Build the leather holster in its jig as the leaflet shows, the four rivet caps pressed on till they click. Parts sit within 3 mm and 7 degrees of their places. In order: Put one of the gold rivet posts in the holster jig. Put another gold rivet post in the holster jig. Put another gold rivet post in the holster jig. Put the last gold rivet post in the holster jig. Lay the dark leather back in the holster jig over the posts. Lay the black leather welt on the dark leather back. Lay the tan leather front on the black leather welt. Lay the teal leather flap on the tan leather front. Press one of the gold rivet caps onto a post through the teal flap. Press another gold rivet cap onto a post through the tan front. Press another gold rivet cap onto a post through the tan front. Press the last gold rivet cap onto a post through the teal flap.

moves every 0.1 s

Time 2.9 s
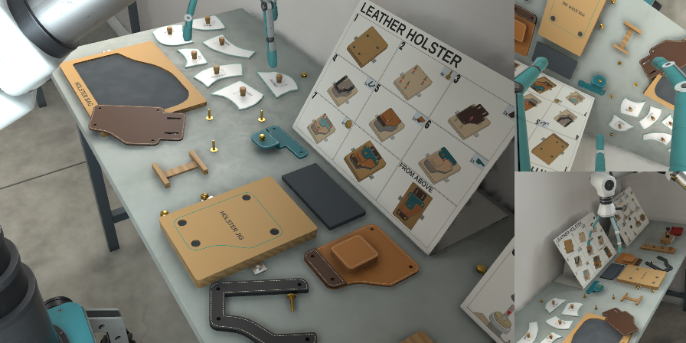C540 R496607466500600500453500588175t500404700i583548700m417548700e498526377

R499499500
R498497500
R498491500e502500499
R497483500500500499500e501495498
R497475500e500489498
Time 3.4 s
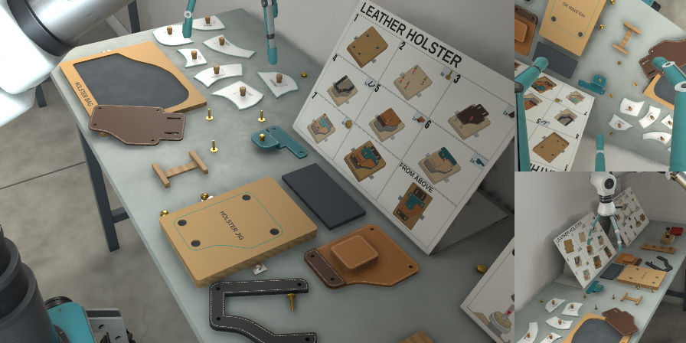C540 R496605466500600500453500588175t500404700i583548700m417548700e498525377

R497470500e498484498
R498466501e498482499
R499467501e498481499
R499469501e498480499
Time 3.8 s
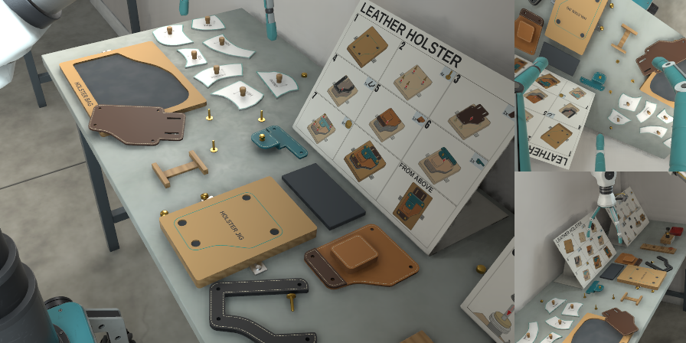C540 R495594466500600500453500588175t500404700i583548700m417548700e497519377

R499471500e498479499
R498472501e498479499
R499473501e498479499
R499474501e499480499
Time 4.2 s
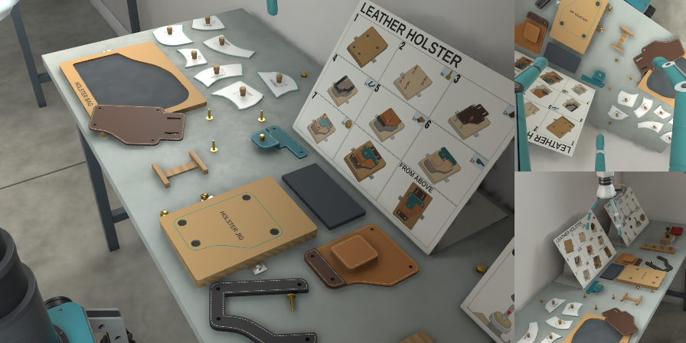C540 R495584466500600500453500588175t500404700i583548700m417548700e496511377

R499473501e499480499
R499472501e500481499
R499472501e500481499
R499473501e501482499
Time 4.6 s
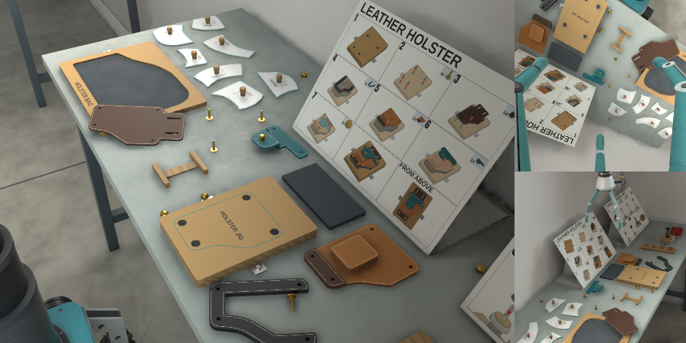C540 R496575466500600500453500588175t500404700i583548700m417548700e495504377

R499475500e502483499
R499478500e503484499
R499484500e504489499
Re504498500
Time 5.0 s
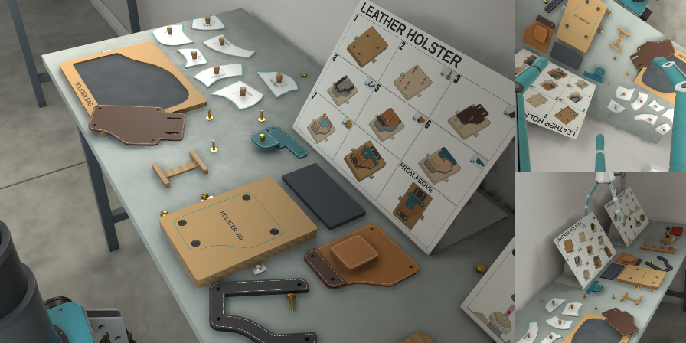C540 R496567466500600500453500588175t500404700i583548700m417548700e496498377

R498497501
R498498501500500501500
hold
hold
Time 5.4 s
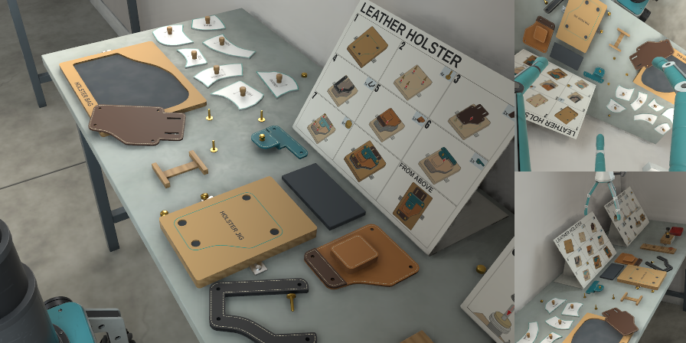C540 R496567466499600500453500588175t500404700i583548700m417548700e496498377

hold
hold
R499505503t500505500i495497500m505497500
R500513506t500511500i491495500m509495500
R501528512t500512500i490494500m510494500
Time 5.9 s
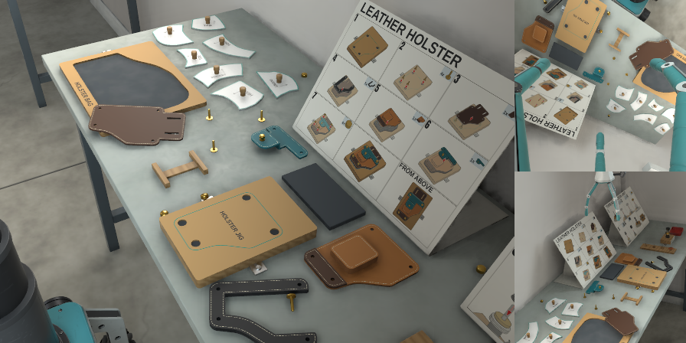C540 R496569467499600500453499588167t500410700i578545700m422545700e497499378

R502540518t500511500i491495500m509495500
R503552523500500499500t500511500i490495500m510495500
R504558526t500511500i491495500m509495500
R504562527t500511500i491494500m509494500
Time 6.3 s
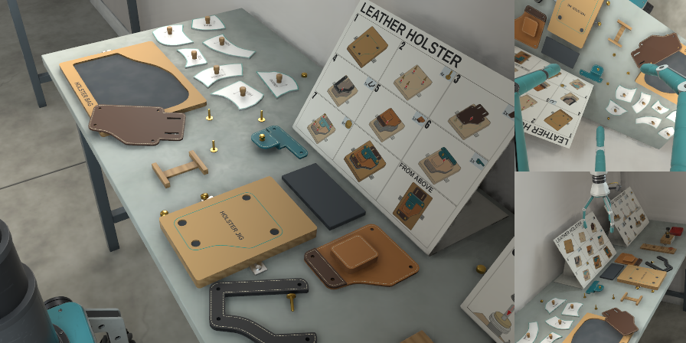C540 R497585474500600500453500588138t500425700i565538700m435538700e498507385

R504563527t500511500i491494500m509494500
R504563527t500511500i490494500m510494500
R504563526t500511500i490495500m510495500
R504563527t500511500i490495500m510495500
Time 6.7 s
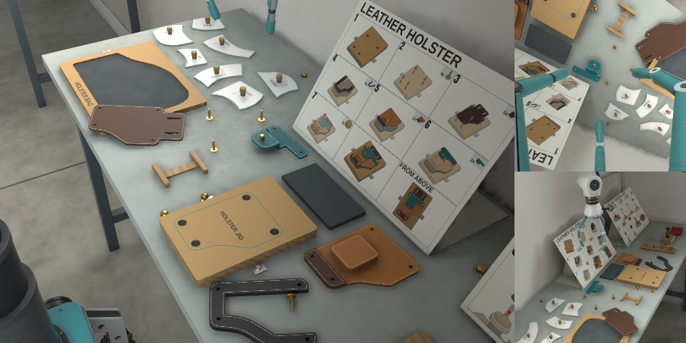C540 R499607483499600500453500588109t500440700i553531700m447531700e498519395

R504563527t500511500i490494500m510494500
R505563527t500511500i490494500m510494500
R505563526t500512500i490494500m510494500
R505563527t500512500i490494500m510494500
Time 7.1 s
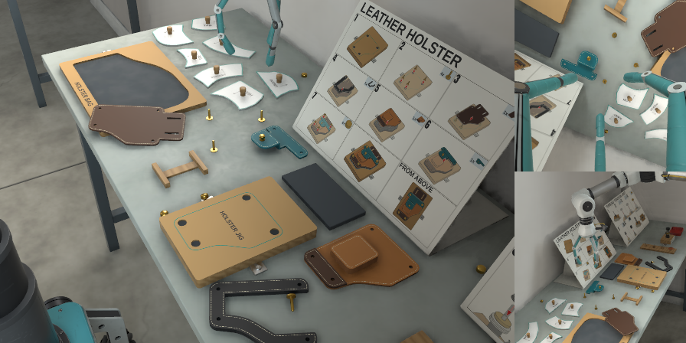C540 R501629492499600500453500588080t500454700i541523700m459523700e495533406

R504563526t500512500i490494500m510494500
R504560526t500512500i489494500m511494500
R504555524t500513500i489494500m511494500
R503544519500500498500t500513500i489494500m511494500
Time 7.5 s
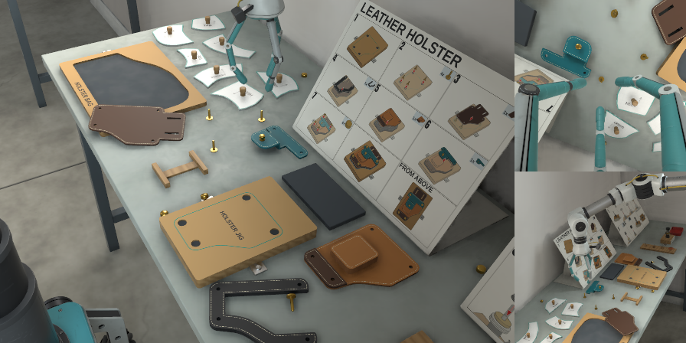C540 R503650501499600500453500588049t500471700i528516700m472516700e488549418

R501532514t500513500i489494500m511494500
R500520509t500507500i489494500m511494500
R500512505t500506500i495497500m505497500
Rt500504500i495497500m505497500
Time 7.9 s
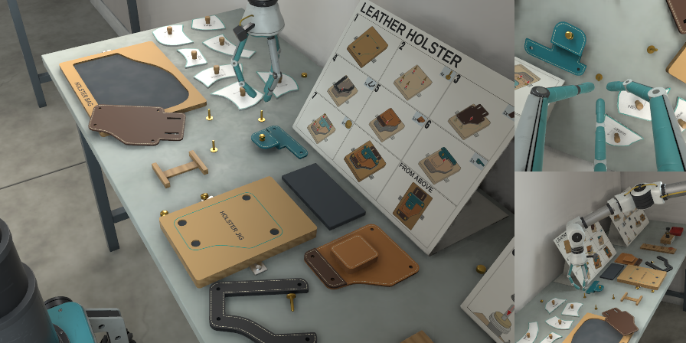C540 R504660504500600499453501588022t500483700i515509700m485509700e482556424

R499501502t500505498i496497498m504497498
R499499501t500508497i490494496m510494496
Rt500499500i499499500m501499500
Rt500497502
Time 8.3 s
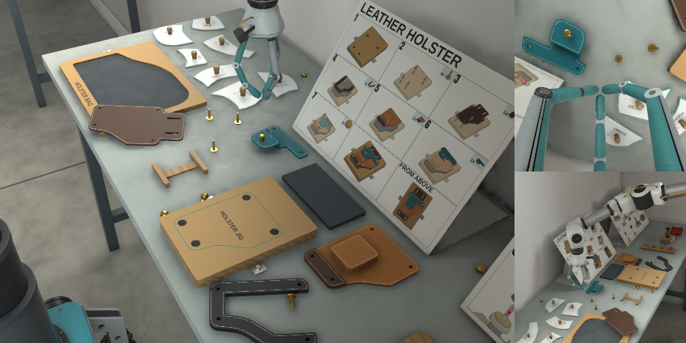C540 R504660505500600500453501588006t500490698i508504697m492504697e482557424

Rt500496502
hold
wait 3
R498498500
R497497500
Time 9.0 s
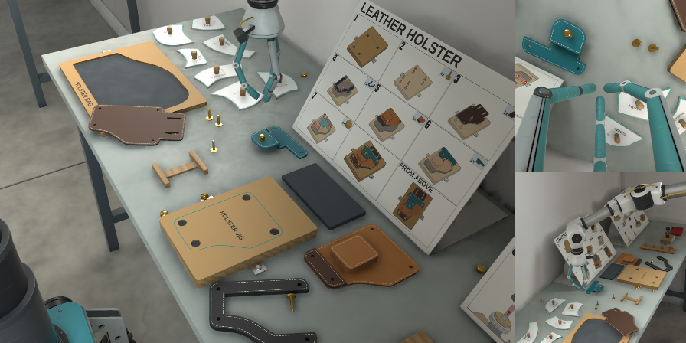C540 R504660505501600500453501588014t500486700i511506699m489506699e482556424

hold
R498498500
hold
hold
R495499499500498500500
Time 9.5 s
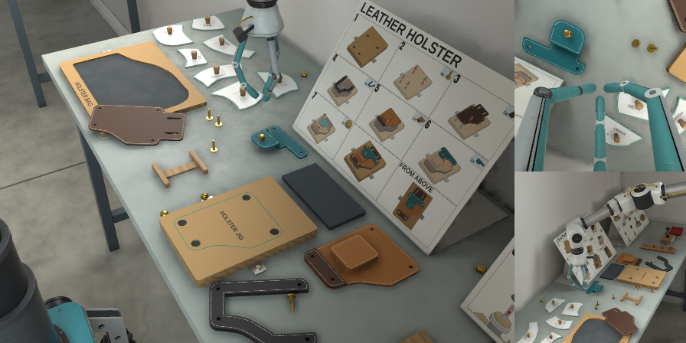C540 R504660505501600500453501588014t500486700i511506699m488506699e482556424

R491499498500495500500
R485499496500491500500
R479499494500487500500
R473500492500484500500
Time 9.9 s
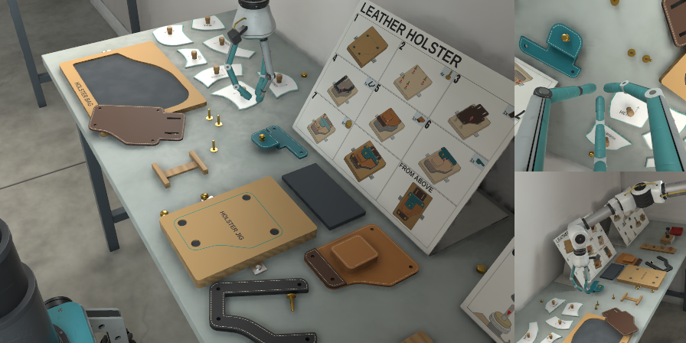C540 R499660504501600500443500582014t500486700i511506699m488506699e484555422

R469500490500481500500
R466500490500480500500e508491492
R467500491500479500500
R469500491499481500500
